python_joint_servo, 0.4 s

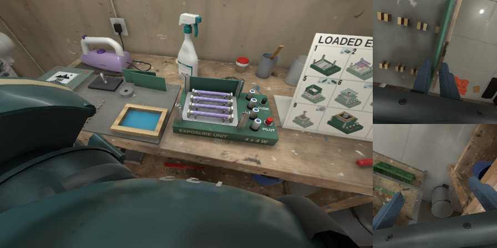R joints 104 92 -83 131 -77 106 -110, 289 -366 162, 1 -1 -100, 49 87 0, 110. L joints 90 119 -88 59 -91 91 -127, 46 780 80, 0 0 -100, -91 -41 0, 16. Torso joints 385. Base. Head 36 50. Camera 92 45 428, 52 38 -77, 59 -81 0
right.servo_j([1.813, 1.605, -1.452, 2.292, -1.346, 1.844, -1.917])
right.gripper.move(0.110)
left.servo_j([1.564, 2.081, -1.541, 1.023, -1.580, 1.594, -2.210])
left.gripper.move(0.016)
torso.move(0.385)
base.move(0.000, 0.000, 0.000)
head.move(0.628, 0.874)

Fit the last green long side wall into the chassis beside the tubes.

right.servo_j([1.810, 1.606, -1.455, 2.293, -1.351, 1.840, -1.919])
left.servo_j([1.605, 2.085, -1.603, 1.030, -1.585, 1.558, -2.206])
torso.move(0.386)
head.move(0.625, 0.874)
